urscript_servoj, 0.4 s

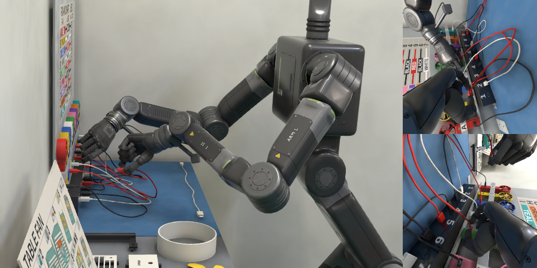R joints 39 15 -21 72 60 -54 -103, 649 -122 98, 77 4 -64, -5 100 0, 6, tips 19 32 106, 18 62 108, 7 44 68, -10 42 59, -22 40 53. L joints 36 24 -52 108 10 -59 -25, 531 50 120, 71 26 -65, -34 94 0, 5, tips 16 -33 107, 20 -60 107, 6 -45 62, -10 -43 56, -22 -42 51. Torso joints 338. Base. Camera 551 1601 601, -15 -96 -23, -99 14 6
servoj([0.6763, 0.2688, -0.3739, 1.2634, 1.0427, -0.9486, -1.7899]) # right
rq_move(239) # right
set_thumb([0.019, 0.032, 0.106]) # right
set_index([0.018, 0.062, 0.108]) # right
set_middle([0.007, 0.044, 0.068]) # right
set_ring([-0.010, 0.042, 0.059]) # right
set_little([-0.022, 0.040, 0.053]) # right
servoj([0.6225, 0.4169, -0.9020, 1.8836, 0.1758, -1.0382, -0.4367]) # left
rq_move(241) # left
set_thumb([0.016, -0.033, 0.107]) # left
set_index([0.020, -0.060, 0.107]) # left
set_middle([0.006, -0.045, 0.062]) # left
set_ring([-0.010, -0.043, 0.056]) # left
set_little([-0.022, -0.042, 0.051]) # left
set_torso([0.338])
set_base([0.000, 0.000, 0.0000])

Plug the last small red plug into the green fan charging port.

servoj([0.6648, 0.2750, -0.3731, 1.2833, 1.0394, -0.9504, -1.7808]) # right
rq_move(238) # right
set_thumb([0.018, 0.031, 0.106]) # right
set_middle([0.007, 0.044, 0.073]) # right
set_ring([-0.010, 0.040, 0.066]) # right
set_little([-0.021, 0.040, 0.058]) # right
servoj([0.6228, 0.4166, -0.9021, 1.8827, 0.1761, -1.0379, -0.4370]) # left
rq_move(255) # left
set_thumb([0.018, -0.043, 0.103]) # left
set_index([0.020, -0.050, 0.101]) # left
set_middle([0.007, -0.045, 0.062]) # left
set_base([0.000, 0.000, 0.0001])
